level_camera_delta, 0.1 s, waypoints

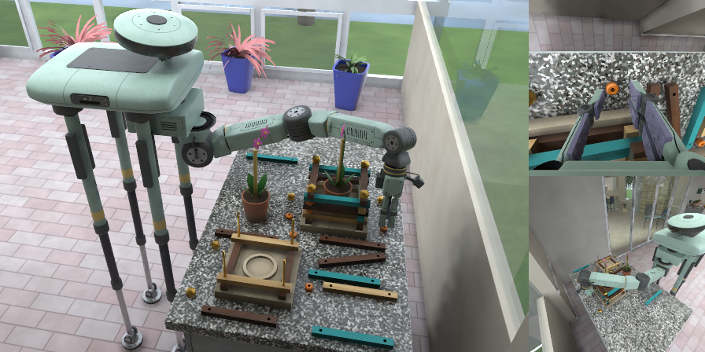R 363 914 1039, -3 98 -19, -18 -19 -96, 37. Base. Camera 967, 0 59 81, 100 0 0

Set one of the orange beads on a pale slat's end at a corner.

R500529503500500500500 B500499500
